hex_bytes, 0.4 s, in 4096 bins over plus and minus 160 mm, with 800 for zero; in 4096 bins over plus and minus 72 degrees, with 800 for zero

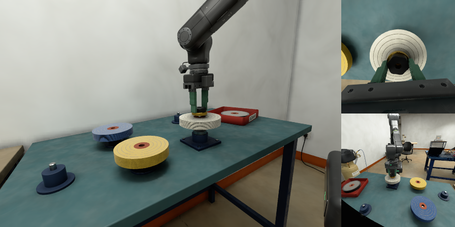R 98 109 557, 0 100 0, 77 0 64, 48. Camera 243, -1 22 98, 100 5 0

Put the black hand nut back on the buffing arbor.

7F88008177FB8048A3A7B
